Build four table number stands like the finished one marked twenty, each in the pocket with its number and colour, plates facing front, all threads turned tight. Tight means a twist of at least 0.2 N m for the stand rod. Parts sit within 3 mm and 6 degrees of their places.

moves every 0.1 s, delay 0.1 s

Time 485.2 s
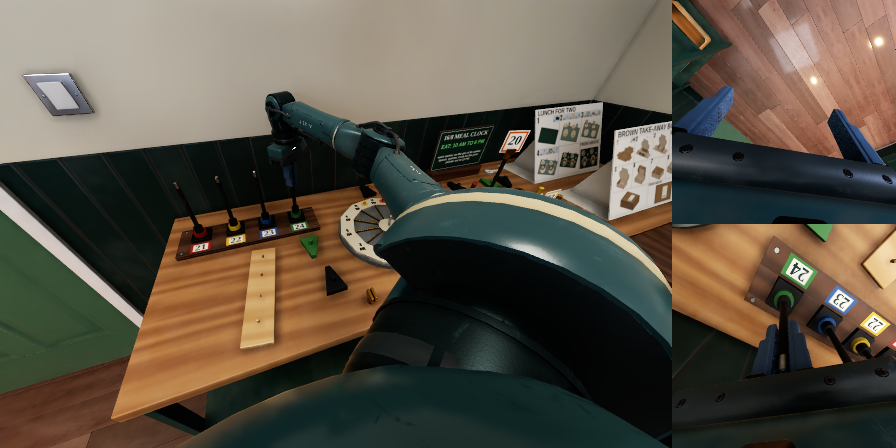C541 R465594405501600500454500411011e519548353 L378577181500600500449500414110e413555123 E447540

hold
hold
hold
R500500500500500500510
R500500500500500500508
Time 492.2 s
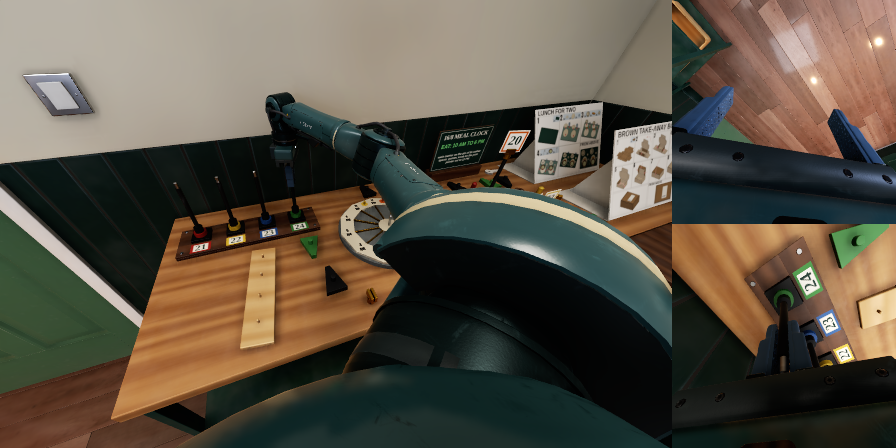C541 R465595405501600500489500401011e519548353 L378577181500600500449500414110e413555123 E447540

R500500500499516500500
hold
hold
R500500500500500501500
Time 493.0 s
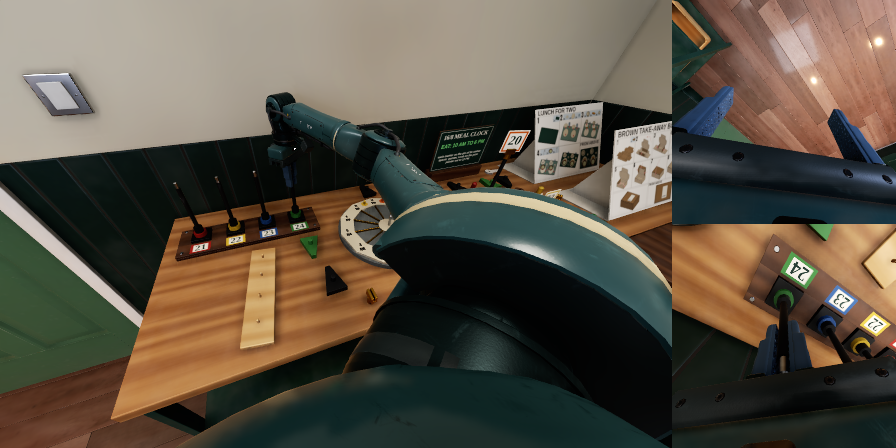C541 R465595405500600500455501411011e519549353 L378577181500600500449500414110e413555123 E447540

hold
R500500500500491500500
R500500500500468500500
R500500500500449500500
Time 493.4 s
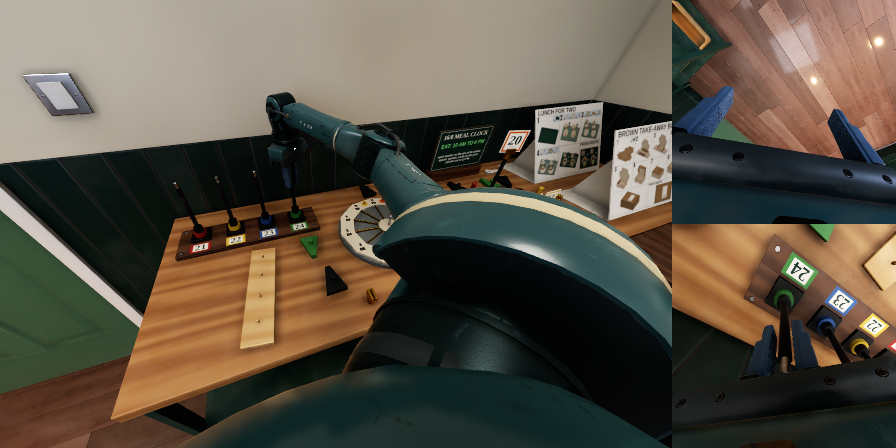C541 R465595405500600500460500408019e519549353 L378577181500600500449500414110e413555123 E447540

R500500500501442500500
R500500500501441500500
R500500500500441500500
R500500500500441500500
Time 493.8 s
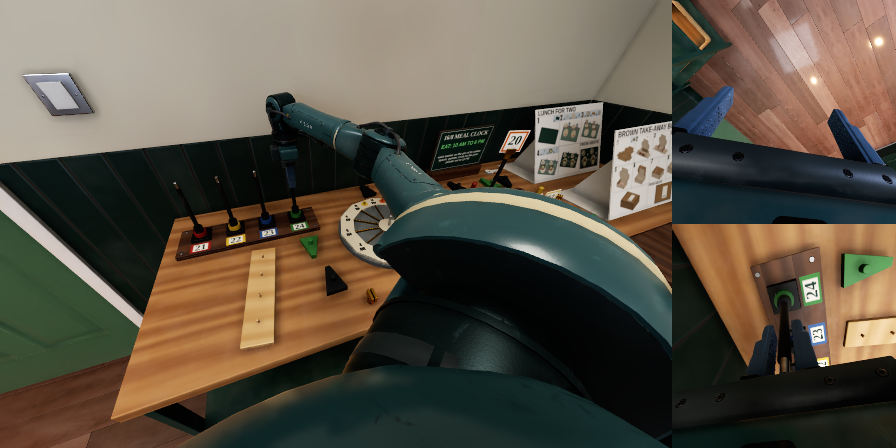C541 R465595405500600500540500408019e519548353 L378577181500600500449500414110e413555123 E447540

R499500500501440501500
R500500501501440501500
R500500501501441500500
R500500500501440500500
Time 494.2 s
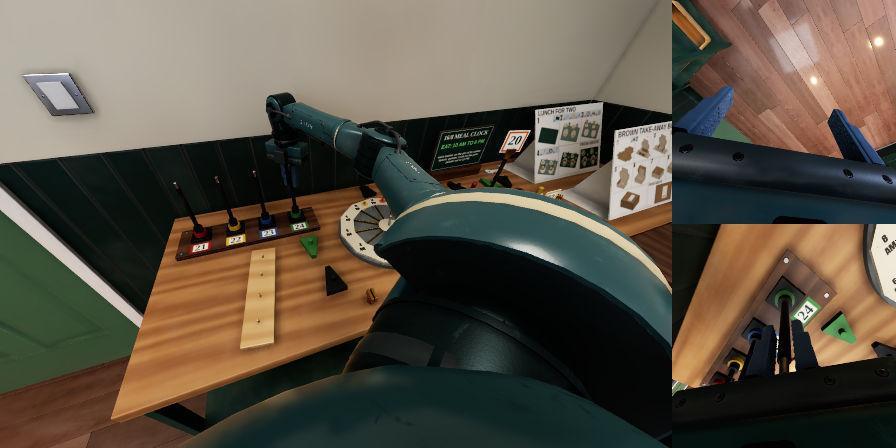C541 R465595405500600500597500474019e519548353 L378577181500600500449500414110e413555123 E447540

R500500499500441500500
R501500500500441500500
R500500500501441500500
R500500500501441500500
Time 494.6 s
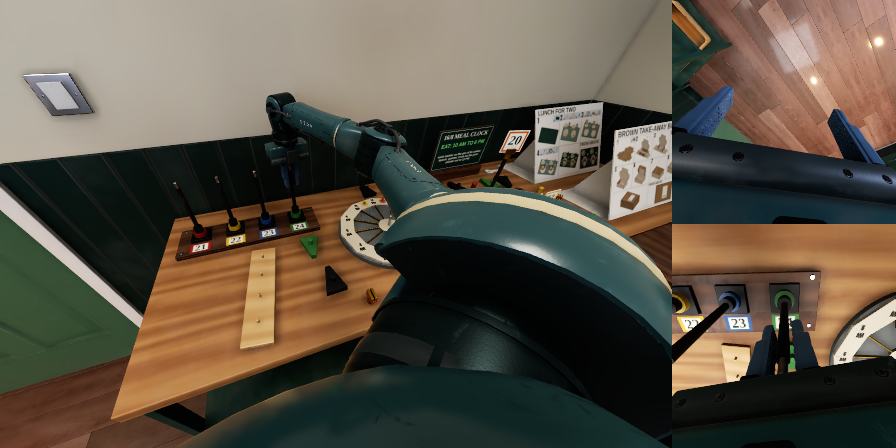C541 R465595405500600500580500559019e519547353 L378577181500600500449500414110e413555123 E447540

R500500500501440500500
R500500500500440500500
R500500500500440500500
R500500500501440500500
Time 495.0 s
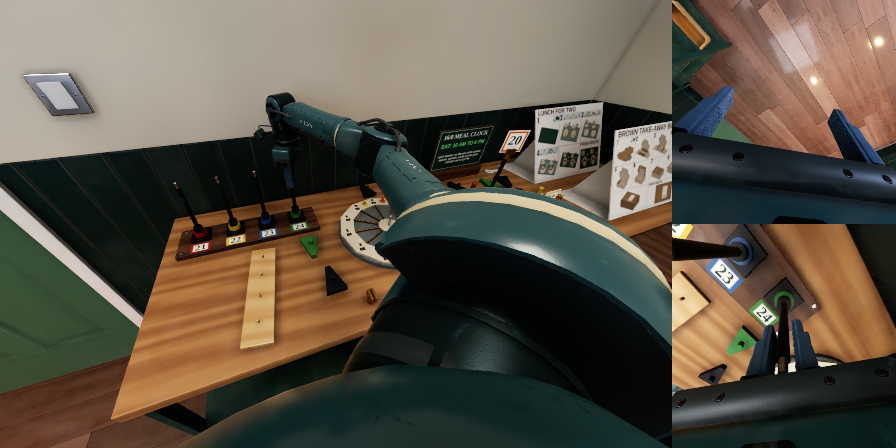C541 R465595405500600500504500600019e519547353 L378577181500600500449500414110e413555123 E447540

R500500500501441501500
R500500500500440500500
R500500500500440500500
R499500500500441500500
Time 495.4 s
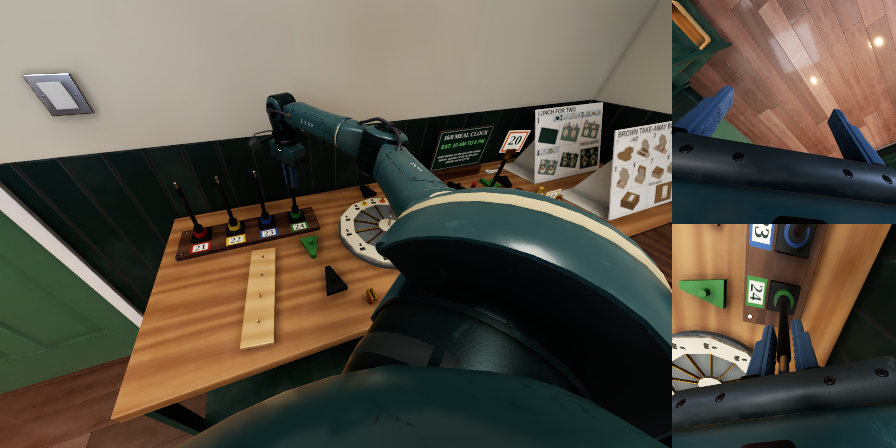C541 R465595405500600500424500565019e520546353 L378577181500600500449500414110e413555123 E447540

R500500501501440500500
R500500500501440500500
R500500500500441500500
R500500500500451500500
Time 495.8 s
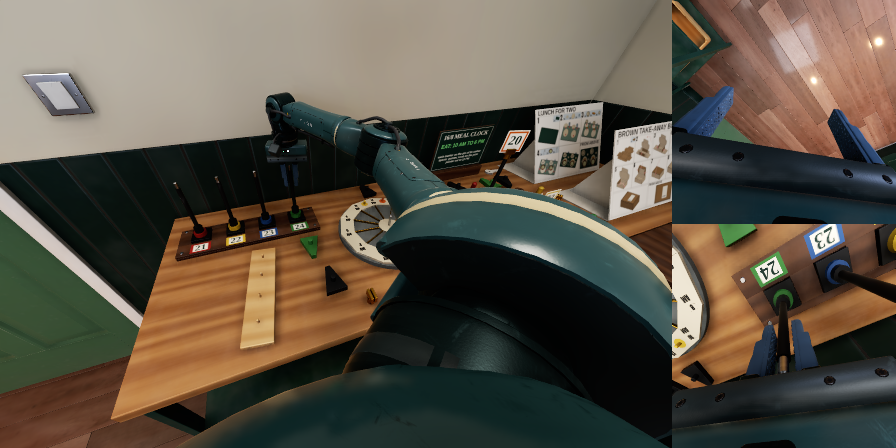C541 R465595405500600500402500481019e520546353 L378577181500600500449500414110e413555123 E447540

R500500500500473500500
R501500500500492500500
hold
R500500500
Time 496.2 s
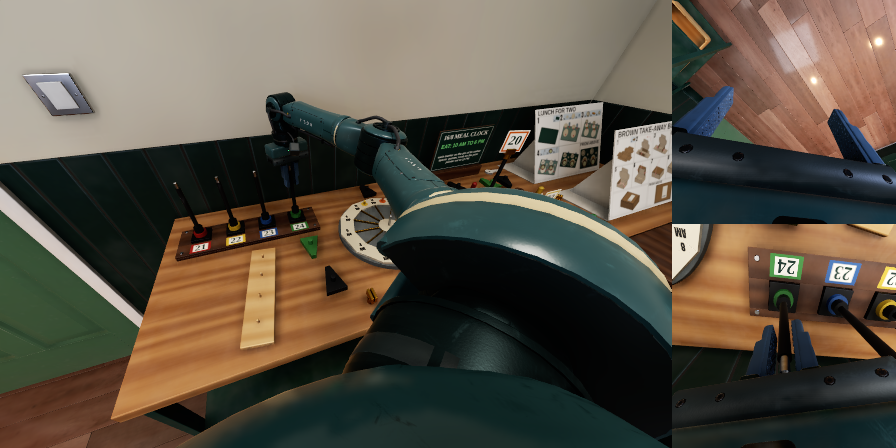C541 R465595405500600500421500439019e519546353 L378577181500600500449500414110e413555123 E447540

R500500500500500500481
hold
R500500500
hold
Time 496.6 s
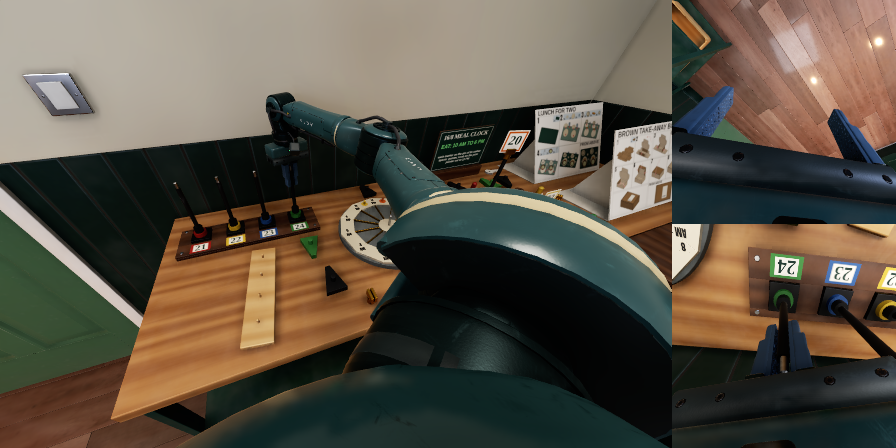C541 R465595405500600500421500439012e519546353 L378577181500600500449500414110e413555123 E447540

R500500500500509500500
R500500500500532500500
R500500500500552500500
R500500500499559500500
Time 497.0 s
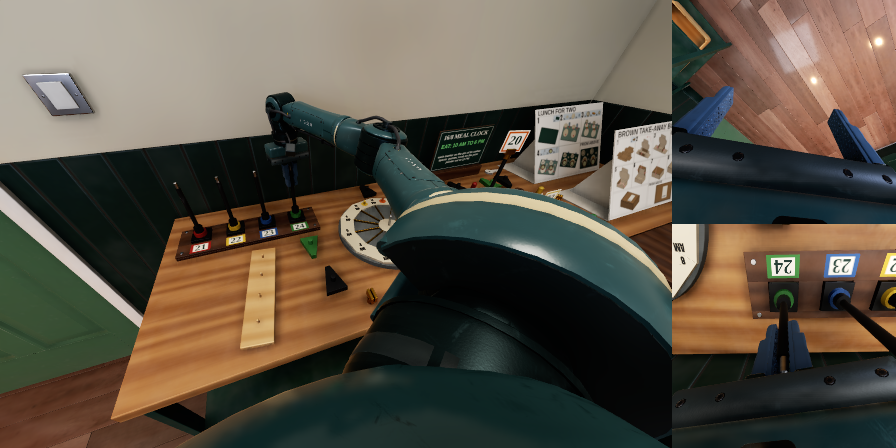C541 R465595405501600500410501457011e519546353 L378577181500600500449500414110e413555123 E447540

R500500500499559501500
R500500500500559501500
R499500500499560500500
R499500500499559500500
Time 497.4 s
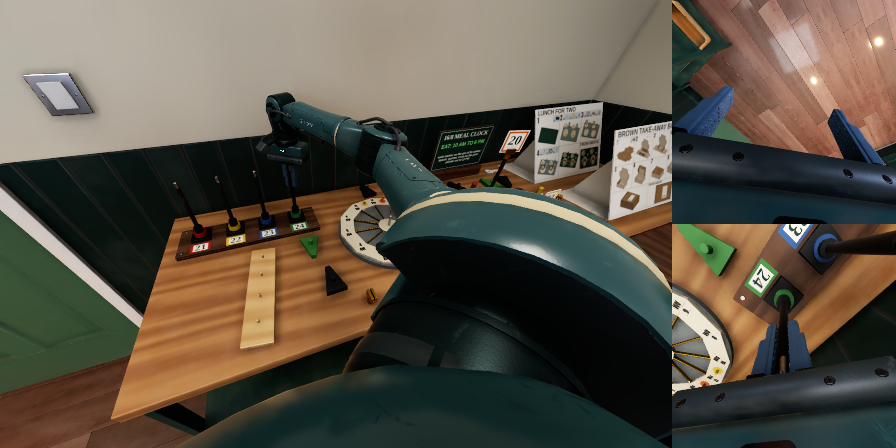C541 R465595405501600500410500544011e520546353 L378577181500600500449500414110e413555123 E447540

R499500500500559501500
R500500500500559501500
R499500500500560501500
R499500500500559501500
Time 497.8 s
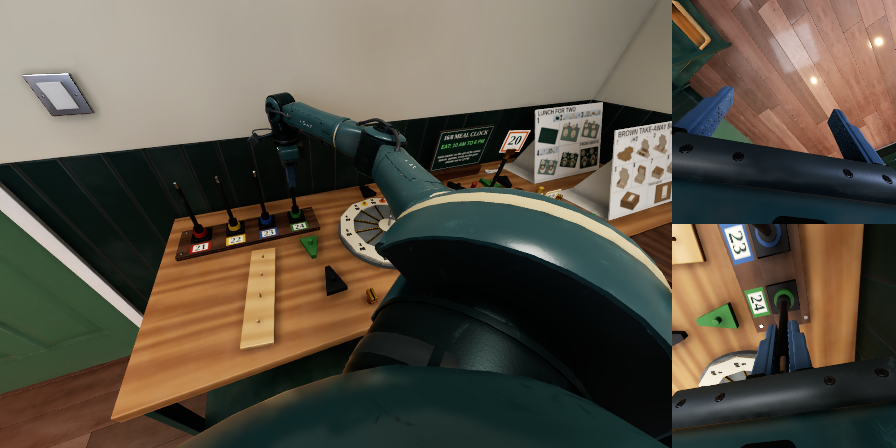C541 R465595405501600500478500598011e519547353 L378577181500600500449500414110e413555123 E447540

R499500500500559501500e501499501
R499500501500559501500
R499500501500560501500
R499500501500560501500
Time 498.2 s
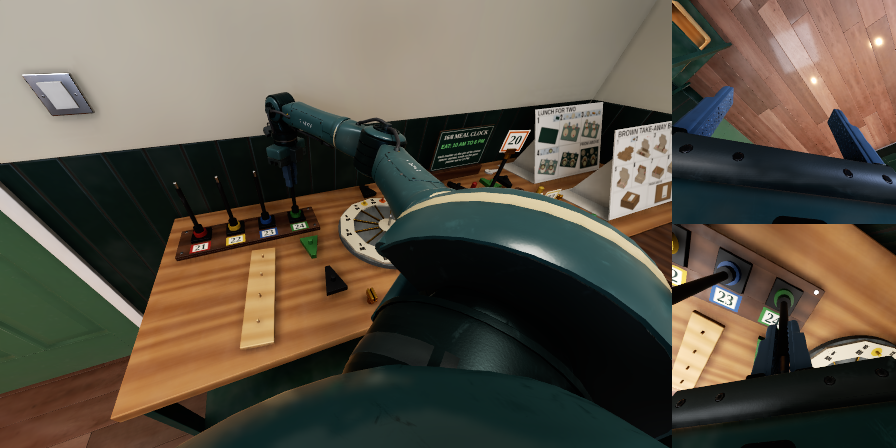C541 R465595405501600500562499578011e519547353 L378577181500600500449500414110e413555123 E447540

R500500501500559501500
R500500501500560501500
R500500501500559500500
R499501500500559500500
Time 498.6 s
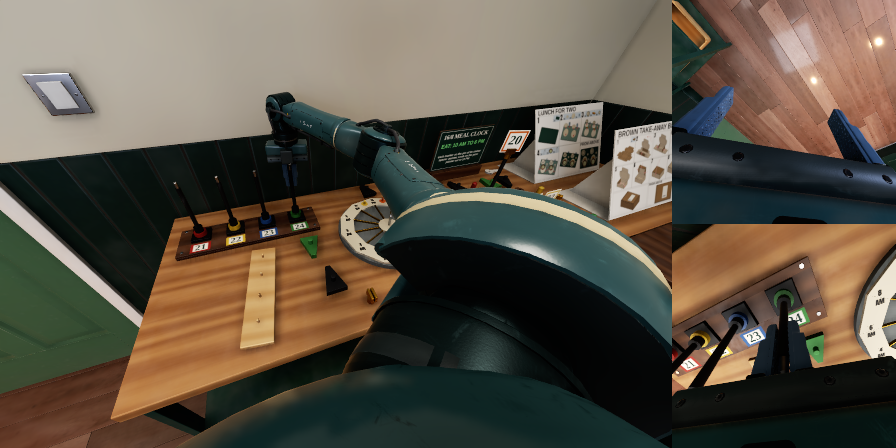C541 R465595405501600500600499499011e519547353 L378577181500600500449500414110e413555123 E447540

R499501500500560500500
R500501501500560500500
R500500501500559501500
R500501500500559500500
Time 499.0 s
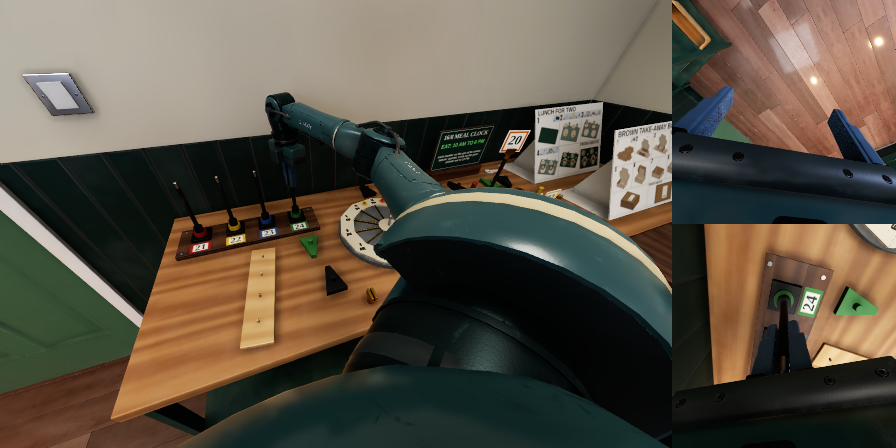C541 R465595405501600500562499421011e519548353 L378577181500600500449500414110e413555123 E447540

R500501500500559500500
R500500501499559500500
R500500501499550501500
R500500500500528500500
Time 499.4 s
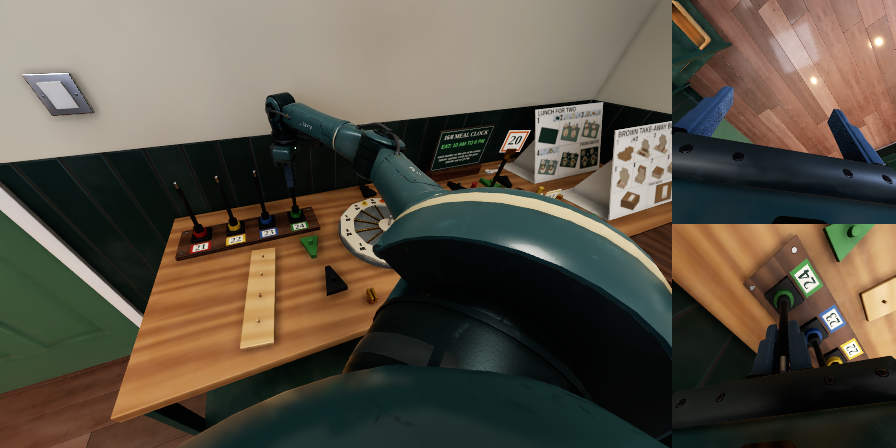C541 R465595405501600500478500402011e519549353 L378577181500600500449500414110e413555123 E447540

hold
hold
R500500500500500501510
R500500500500500501508
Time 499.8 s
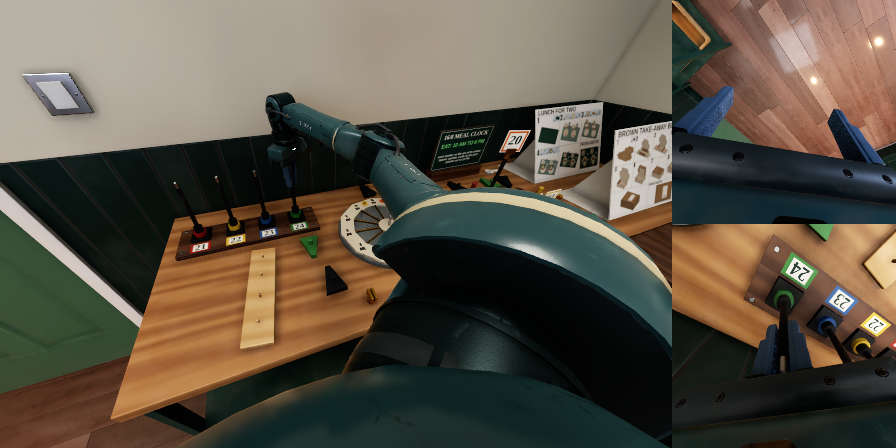C541 R465595405501600500455500411011e519549353 L378577181500600500449500414110e413555123 E447540

R500500500500498500500
R500500500500480500500
R500500500500456500500
R500500500501444500500
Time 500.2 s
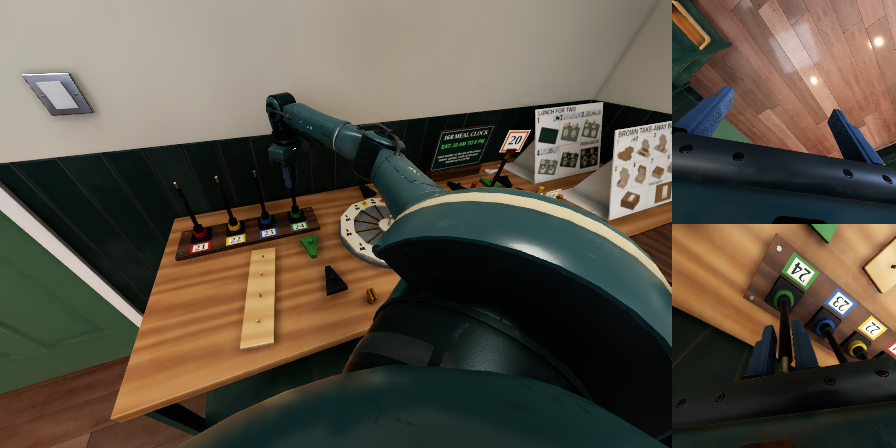C541 R465595405500600500466500406019e519549353 L378577181500600500449500414110e413555123 E447540

R500500500501441500500
R500500500501440500500
R500500500500441500500
R500500500500441500500
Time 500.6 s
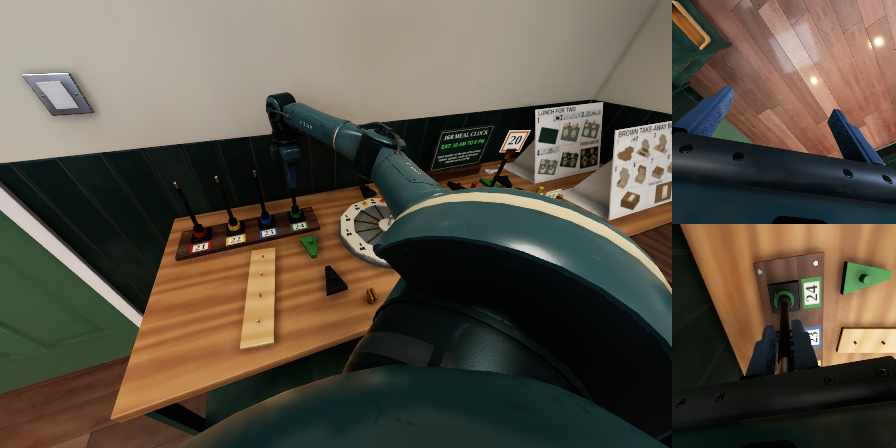C541 R465595405500600500550500413019e519548353 L378577181500600500449500414110e413555123 E447540

R500500500501440500500
R500500500501441501500
R500500500500441501500
R500500500501441500500
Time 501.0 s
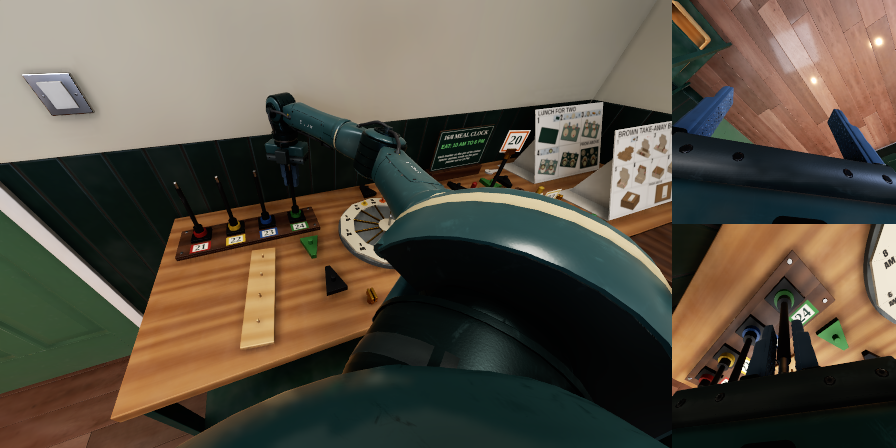C541 R465595405500600500599500485019e519548353 L378577181500600500449500414110e413555123 E447540

R500500500501440500500
R500500500500441500500
R500500500500441500500
R500500500501441500500
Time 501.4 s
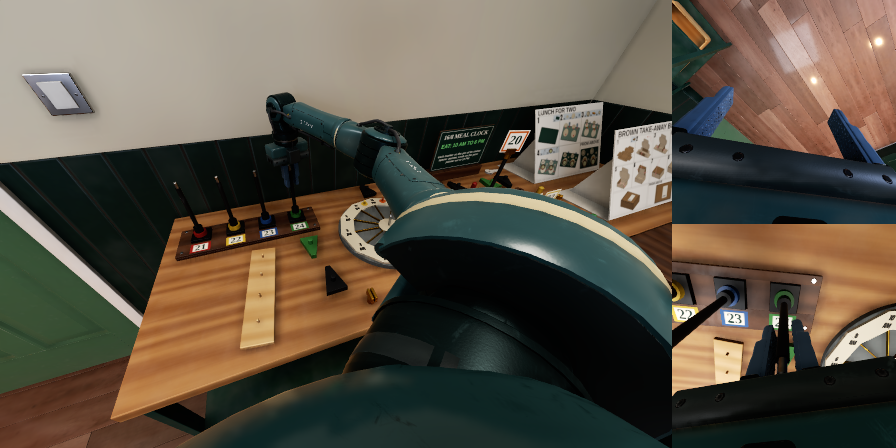C541 R465595405500600500573500568019e519547353 L378577181500600500449500414110e413555123 E447540

R500500500501441500500
R500500500500440500500
R500500500500440500500
R500500500501441501500
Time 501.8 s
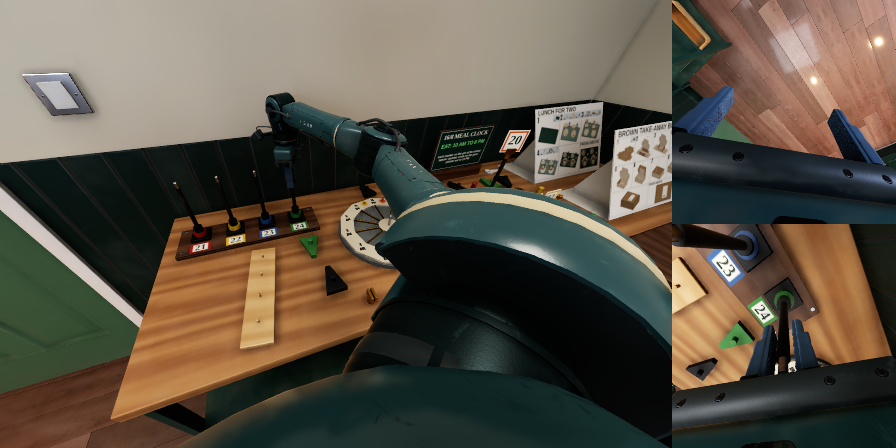C541 R465595405501600500492500600019e519547353 L378577181500600500449500414110e413555123 E447540

R500500501501440501500
R500500501500440500500
R499500500500440500500
R500500499501441500500
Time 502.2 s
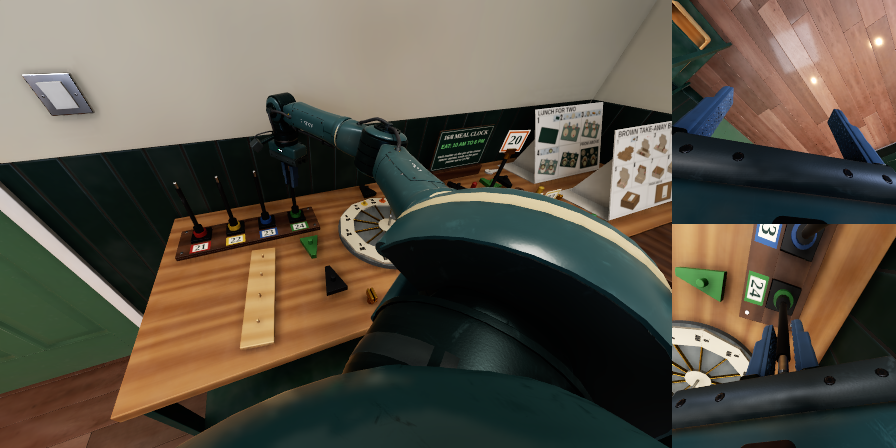C541 R465595405500600500417500556019e519546353 L378577181500600500449500414110e413555123 E447540

R501500500501440500500
R500500500500441500500
R499500500500443500500
R500500500500461500500
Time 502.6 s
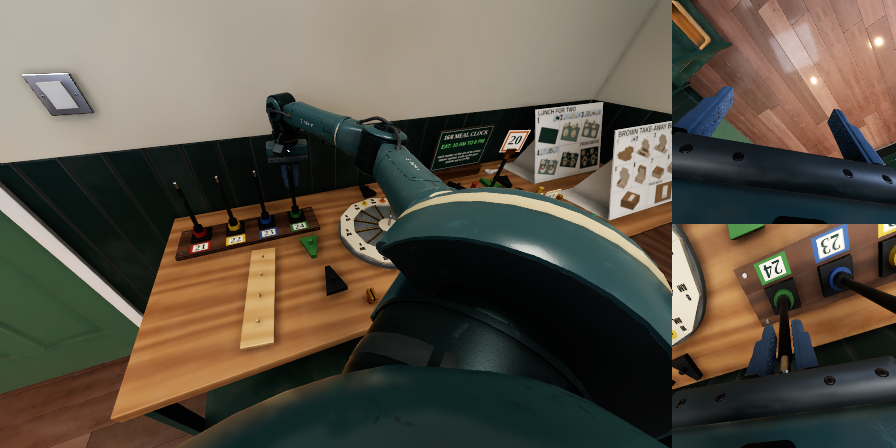C541 R465595405500600500404500470019e519546353 L378577181500600500449500414110e413555123 E447540

R500500500500484500500
R500500500
hold
R500500500500500500481
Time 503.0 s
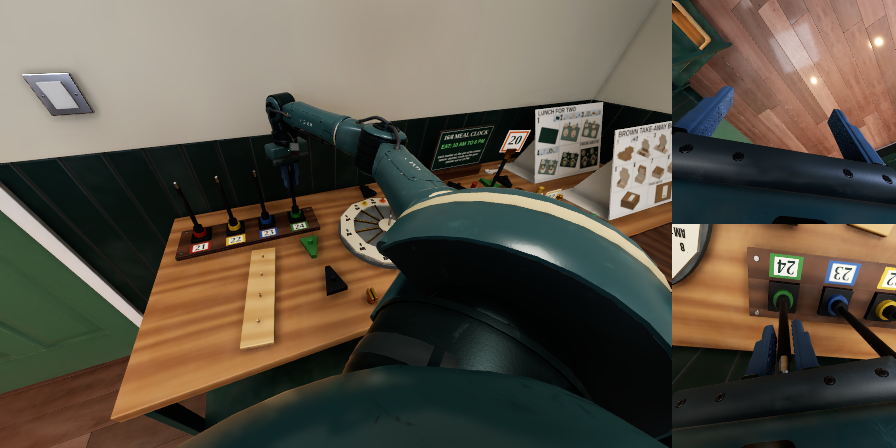C541 R465595405500600500421500439019e519546353 L378577181500600500449500414110e413555123 E447540

hold
hold
R500500500
R500500500500502500500
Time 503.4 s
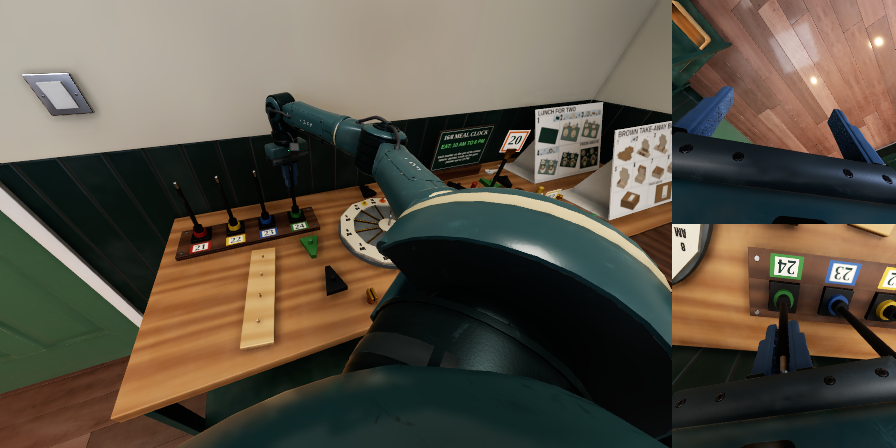C541 R465595405501600500421500439011e519546353 L378577181500600500449500414110e413555123 E447540

R500500500500520500500
R500500500500544500500
R500500500499556500500
R500500500499559501500
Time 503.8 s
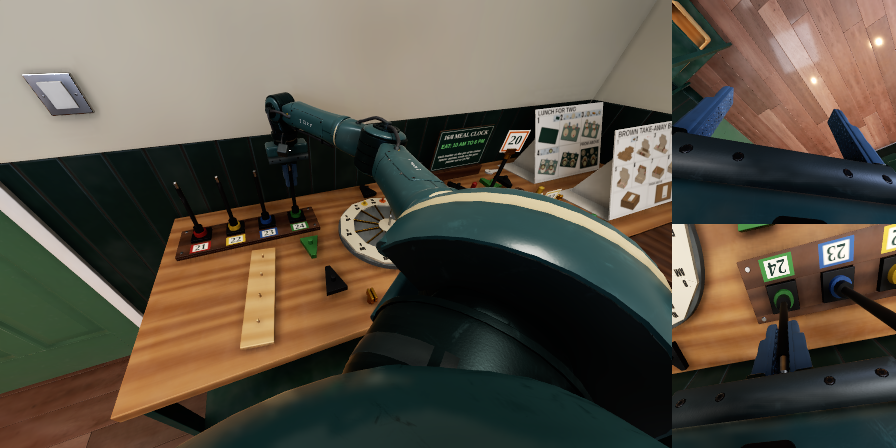C541 R465595405501600500402501478011e519546353 L378577181500600500449500414110e413555123 E447540

R500500500500560501500
R500500500499560500500
R500500500499559500500e500496500
R499500499500559501500
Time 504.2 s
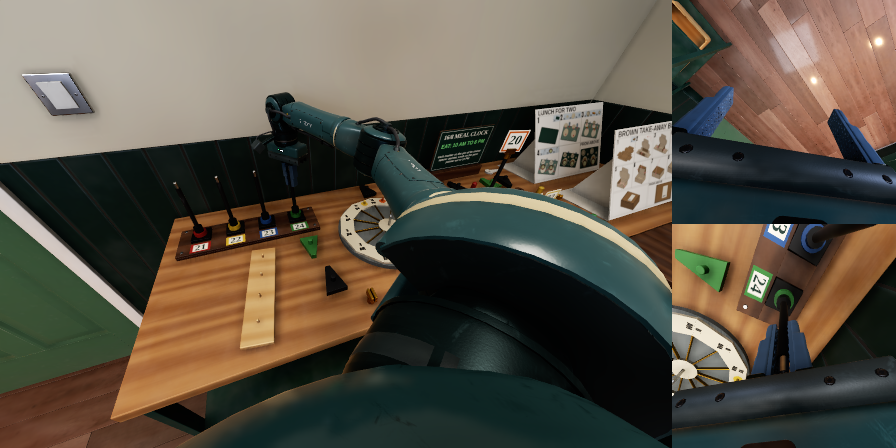C541 R465595405501600500422501563011e519546353 L378577181500600500449500414110e413555123 E447540

R499500500500559501500
R499500500499560501500
R499500500499560501500
R499500500500559501500
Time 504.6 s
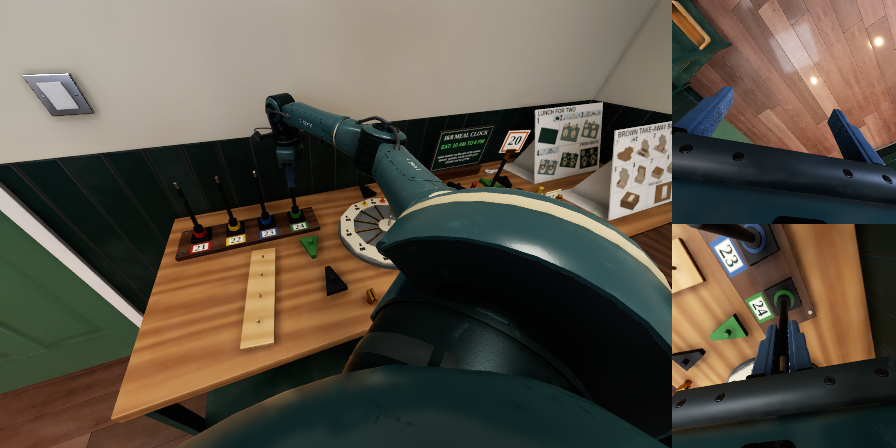C541 R465595405501600500501500600011e519546353 L378577181500600500449500414110e413555123 E447540

R499500500500559501500
R499500500500559501500
R499500501499560501500
R499500501500560501500
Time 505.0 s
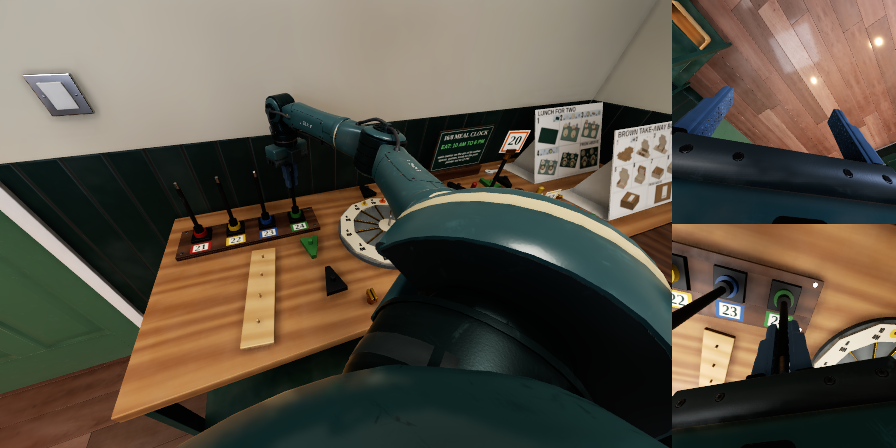C541 R465595405501600500578499562011e519546353 L378577181500600500449500414110e413555123 E447540

R499501500500559501500
R500500501500560501500
R500500501500559501500
R500501501500559500500
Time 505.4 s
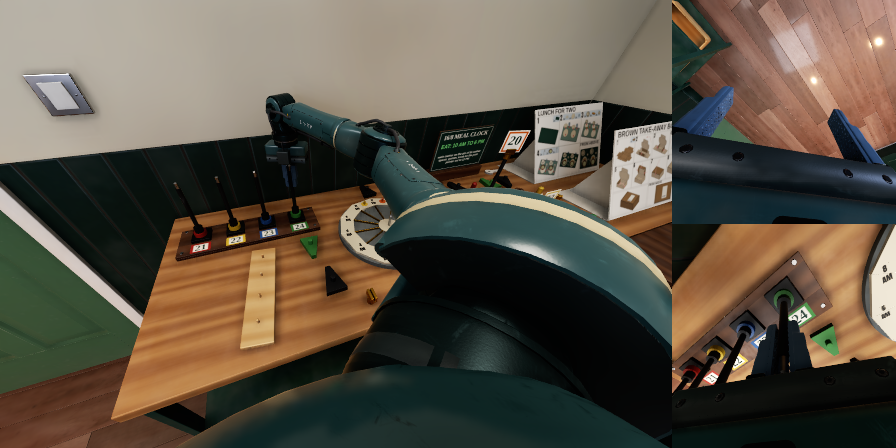C541 R465595405501600499597499477011e519547353 L378577181500600500449500414110e413555123 E447540

R500501501500560500500
R500501501500559500500
R500501500500559500500
R500501500500559500500
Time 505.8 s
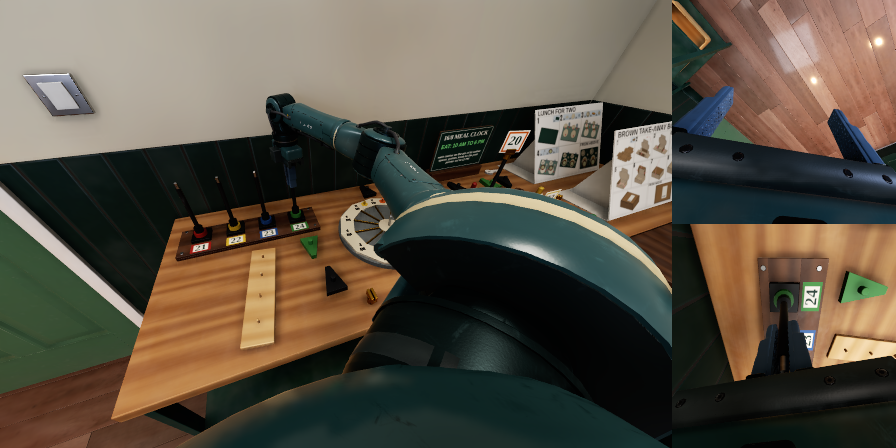C541 R465595405501600500543500410011e519548353 L378577181500600500449500414110e413555123 E447540

R500501501499559500500
R500500501499558500500
R500501500500540500500
R500501500500516500500
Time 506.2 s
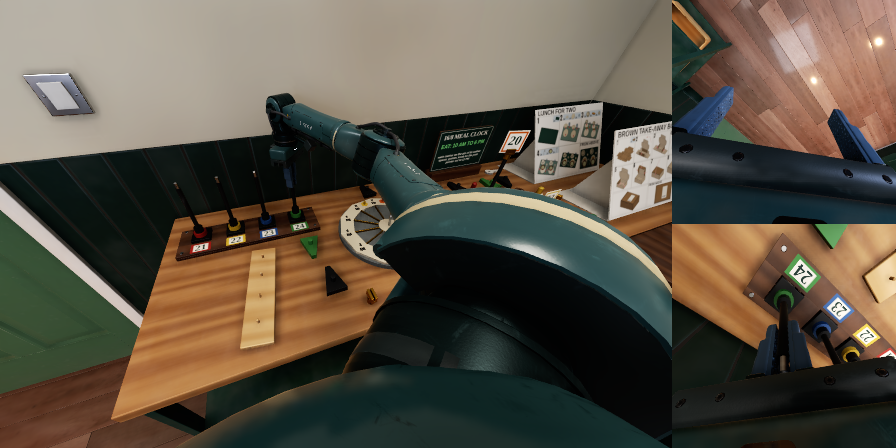C541 R465595405501600500461500408011e519548353 L378577181500600500449500414110e413555123 E447540

hold
hold
R500500500500500501510
R500500500500500501508
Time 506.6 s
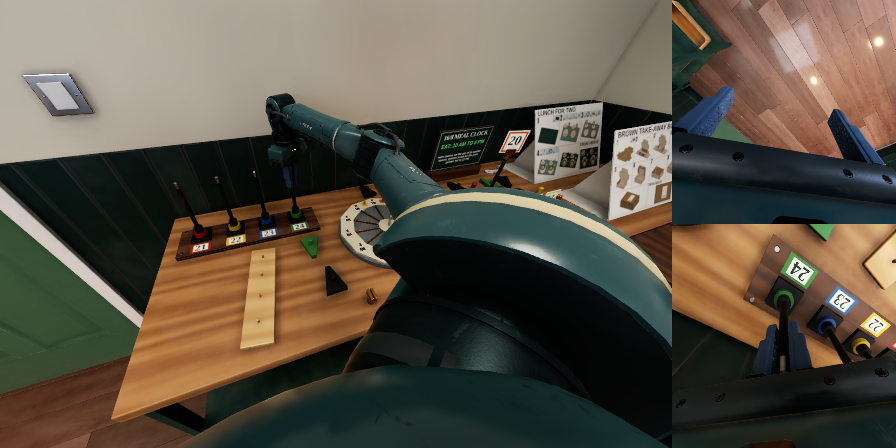C541 R465595405501600500455500411011e519549353 L378577181500600500449500414110e413555123 E447540

hold
R500500500500500500500
R500500500500491500500
R500500500500468500500
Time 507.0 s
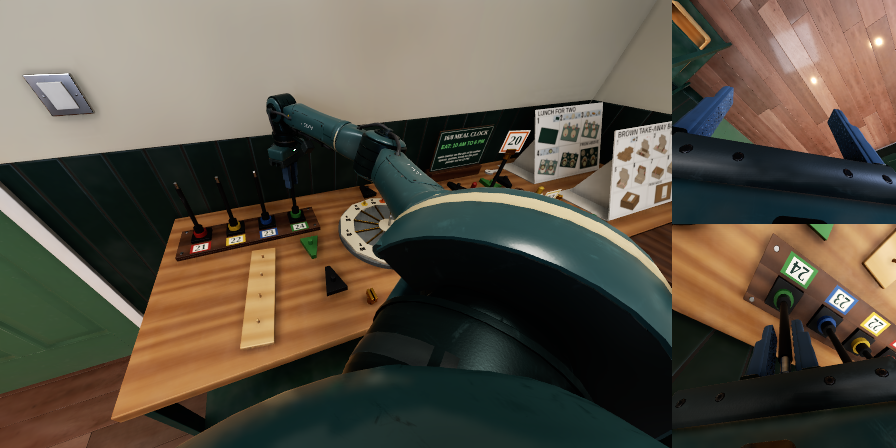C541 R465595405500600500456500410019e519549353 L378577181500600500449500414110e413555123 E447540

R500500500500449500500
R500500500501441500500
R500500500501440500500
R500500500501440500500
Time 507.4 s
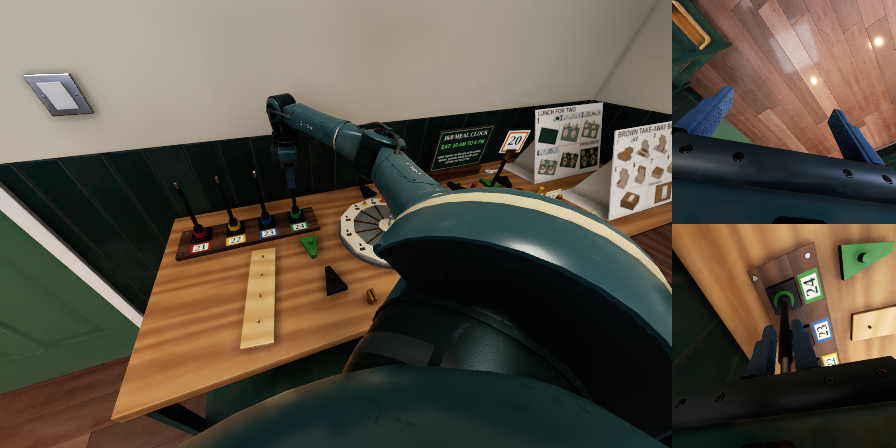C541 R465595405500600500529500404019e519548353 L378577181500600500449500414110e413555123 E447540

R500500500500440500500
R500500500500441500500
R500500500500440501500
R500500500501440501500
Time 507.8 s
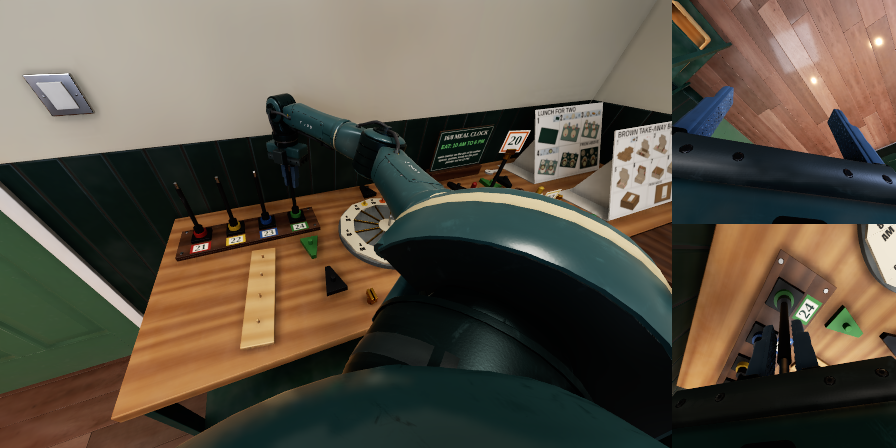C541 R465595405500600500593499463019e519548353 L378577181500600500449500414110e413555123 E447540

R500500500501441500500
R500500500501440500500
R500500500500440500500
R500500500500441500500
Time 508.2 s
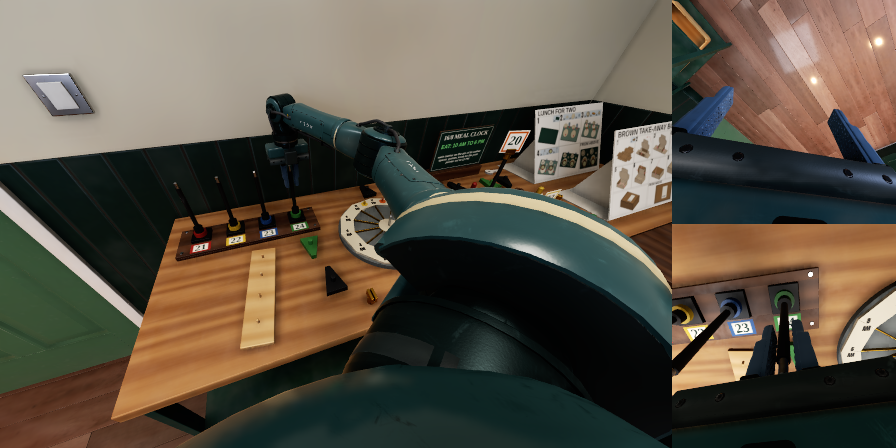C541 R465595405500600500587500550019e519547353 L378577181500600500449500414110e414555123 E447540

R500500500501440501500
R500500500501441501500
R500500500500441500500
R499500500500440500500
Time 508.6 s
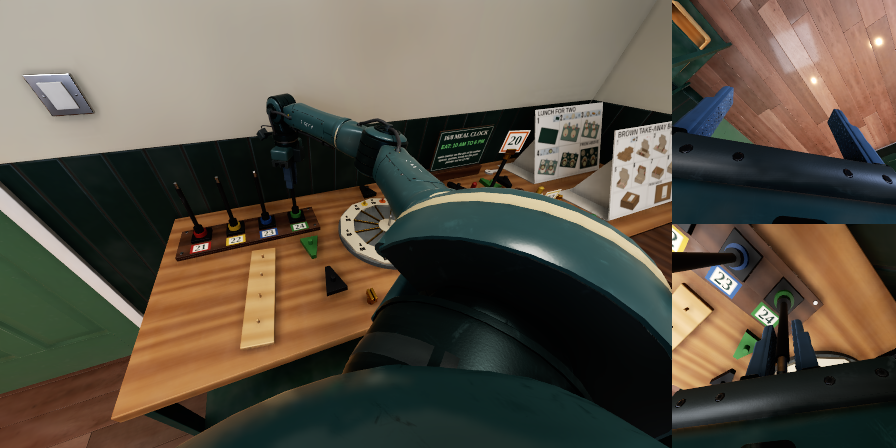C541 R465595405500600500515500599019e520547353 L378577181500600500449500414110e413555123 E447540

R500500500501441500500
R500499500501440501500
R500499500500441501500
R500500500500441500500
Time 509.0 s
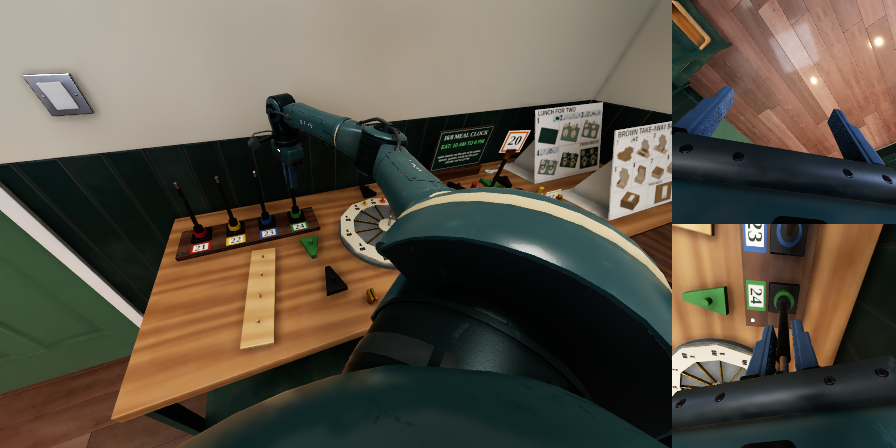C541 R465595405500600500432500573019e520546353 L378577181500600500449500414110e413555123 E447540

R500500500501441500500
R500500500501440500500
R500500500501441500500
R500500500500441500500
